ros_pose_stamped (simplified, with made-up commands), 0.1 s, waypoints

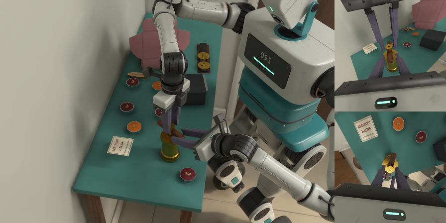R 468 -42 164, 0 0 -100, -91 -41 0, 36. L 454 0 144, 27 -82 -50, -95 -31 0, 40. Base. Camera 859 625 1025, -34 -61 -72, -88 48 1
right_pose: {position: {x: 0.4675, y: -0.0415, z: 0.1644}, orientation: {x: 0.840, y: -0.543, z: 0.000, w: 0.000}}
right_gripper: {position: 0.0358}
left_pose: {position: {x: 0.4543, y: 0.0003, z: 0.1436}, orientation: {x: 0.701, y: -0.508, z: 0.406, w: 0.292}}
left_gripper: {position: 0.0399}
base: {forward: 0.0000, left: 0.0000, turn_left: 0.000}

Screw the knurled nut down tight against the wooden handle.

right_pose: {position: {x: 0.4676, y: -0.0429, z: 0.1934}, orientation: {x: 0.841, y: -0.542, z: 0.000, w: 0.000}}
left_pose: {position: {x: 0.4455, y: 0.0257, z: 0.1586}, orientation: {x: 0.703, y: -0.507, z: 0.406, w: 0.291}}
base: {forward: -0.0002, left: 0.0000, turn_left: -0.001}
